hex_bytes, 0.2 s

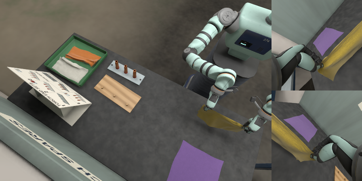R 410 835 289, -1 100 -1, -52 -1 -85, 0, tips 14 28 104, 18 39 104, 6 39 104. L 594 836 176, 0 100 0, 52 0 85, 0, tips 14 -28 104, 18 -40 105, 3 -37 105. Base. Camera 1028, 2 91 42, 100 -2 0

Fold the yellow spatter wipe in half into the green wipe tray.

80782678482980D7EBFFF8008008008008008008008008008037EE7767FA80D7E8FFF800800800800800800800800800800800800
